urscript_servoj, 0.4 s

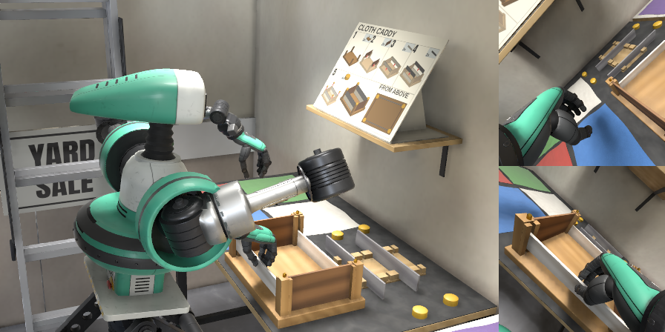R joints 117 12 -119 139 -139 79 -53, 318 45 893, 11 7 -99, 97 22 13, 0, tips 15 39 123, 20 55 125, 3 52 125, -12 49 121, -28 52 109. L joints 92 97 -73 129 83 -65 25, 428 327 1028, 0 0 -100, -98 18 0, 30, tips 15 -25 125, 21 -70 126, 4 -70 125, -13 -69 121, -28 -72 109. Torso joints 242. Base. Camera -269 -1227 1660, 38 86 -34, 92 -40 2
servoj([2.0356, 0.2162, -2.0852, 2.4183, -2.4206, 1.3828, -0.9327]) # right
rq_move(255) # right
set_thumb([0.015, 0.039, 0.123]) # right
set_index([0.020, 0.055, 0.125]) # right
set_middle([0.003, 0.052, 0.125]) # right
set_ring([-0.012, 0.049, 0.121]) # right
set_little([-0.028, 0.052, 0.109]) # right
servoj([1.6068, 1.6843, -1.2702, 2.2577, 1.4458, -1.1363, 0.4412]) # left
rq_move(175) # left
set_thumb([0.015, -0.025, 0.125]) # left
set_index([0.021, -0.070, 0.126]) # left
set_middle([0.004, -0.070, 0.125]) # left
set_ring([-0.013, -0.069, 0.121]) # left
set_little([-0.028, -0.072, 0.109]) # left
set_torso([0.242])
set_base([0.000, 0.000, 0.0000])

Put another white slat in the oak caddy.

servoj([2.0145, 0.2014, -2.1105, 2.4056, -2.4527, 1.3831, -0.9168]) # right
set_thumb([0.014, 0.072, 0.106]) # right
set_index([0.020, 0.031, 0.112]) # right
set_middle([0.005, 0.042, 0.119]) # right
set_ring([-0.011, 0.045, 0.119]) # right
rq_move(174) # left
set_ring([-0.012, -0.069, 0.121]) # left
set_little([-0.028, -0.071, 0.109]) # left
